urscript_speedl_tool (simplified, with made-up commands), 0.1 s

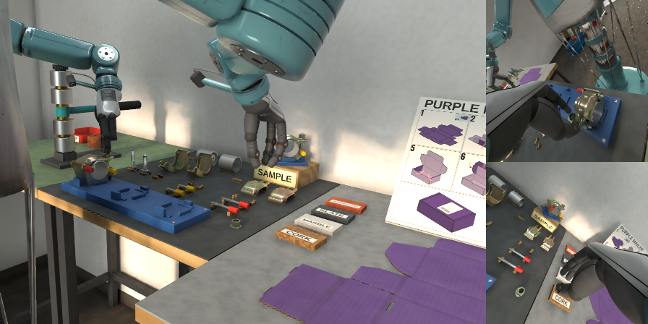R 47 190 748, -1 100 0, 70 0 71, 17, tips 15 31 124, 21 63 125, 4 63 125. L -319 232 967, -1 100 1, -42 -1 91, 14, tips 15 -26 124, 15 -67 126, 6 -43 72. Base. Camera 335, 1 25 97, 100 -6 0

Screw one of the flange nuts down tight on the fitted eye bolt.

right: speedl(in_tool([0.000, 0.000, 0.000, 0.00, 0.00, 0.00]), a=5)
right: rq_move(209)
right: set_thumb([0.000, 0.000, 0.000])
right: set_index([0.000, 0.000, 0.000])
right: set_middle([0.000, 0.000, 0.000])
left: speedl(in_tool([0.000, 0.000, 0.000, 0.00, 0.00, -1.86]), a=5)
left: rq_move(218)
left: set_thumb([0.000, 0.000, 0.000])
left: set_index([0.000, 0.000, 0.000])
left: set_middle([0.002, 0.002, 0.011])
set_base([0.000, 0.000, 0.00])
